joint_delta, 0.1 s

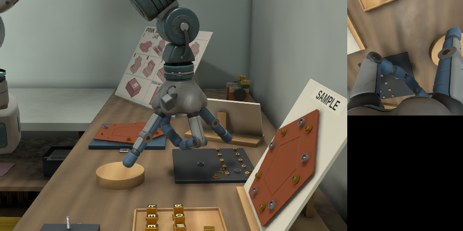R joints 80 -69 30 112 0 36 -106, 463 -228 54, 4 0 -100, -10 100 0, 6, tips 0 -12 128, 120 0 142, 0 13 127, -120 0 142. Torso joints 579. Base. Camera 81 -976 358, 42 87 -26, 90 -44 0

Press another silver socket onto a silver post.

R480475440535505532627499t500501500i500500500m500499500r500500500 B500500500
